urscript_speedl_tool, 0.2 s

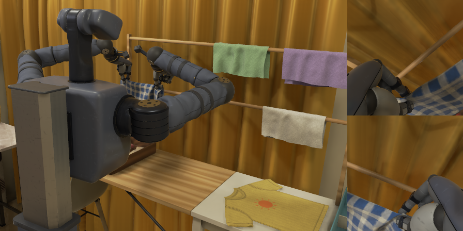R -59 297 1493, -21 91 37, 54 -20 82, 0, tips 14 38 124, 16 52 126, 7 45 63, -10 43 56, -22 42 51. L -216 299 1596, 2 97 23, -54 20 -82, 0, tips 13 -38 124, 18 -52 126, 7 -45 63, -10 -43 56, -22 -41 51. Base. Camera 680, 1 28 96, 100 -4 0

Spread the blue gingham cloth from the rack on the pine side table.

speedl(in_tool([0.000, 0.000, 0.000, 0.00, 0.00, 0.00]), a=5) # right
rq_move(255) # right
set_thumb([0.000, 0.000, 0.000]) # right
set_index([0.000, 0.000, 0.000]) # right
set_middle([0.000, 0.000, 0.000]) # right
set_ring([0.000, 0.000, 0.000]) # right
set_little([0.000, 0.000, 0.000]) # right
speedl(in_tool([0.000, 0.000, 0.000, 0.00, 0.00, 0.00]), a=5) # left
rq_move(255) # left
set_thumb([0.000, 0.000, 0.000]) # left
set_index([0.000, 0.000, 0.000]) # left
set_middle([0.000, 0.000, 0.000]) # left
set_ring([0.000, 0.000, 0.000]) # left
set_little([0.000, 0.000, 0.000]) # left
set_base([0.000, 0.000, 0.00])
